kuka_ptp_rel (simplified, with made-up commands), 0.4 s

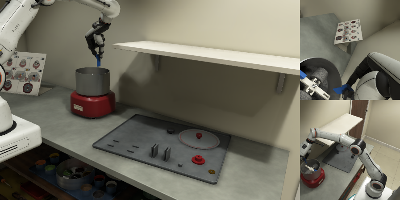R joints -4 36 65 17 78 -126, 765 176 1128, 29 -1 -96, 0 100 -1, 0, tips 22 53 175, 23 83 178, 10 64 89, -15 60 79, -31 59 73. Torso joints 569. Base. Camera -279 -826 1355, 81 49 -32, 54 -84 5

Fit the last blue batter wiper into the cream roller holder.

PTP_REL {A1 -0.03, A2 2.22, A3 2.87, A4 3.15, A5 -4.25, A6 -2.96}
GRIP(0.4)
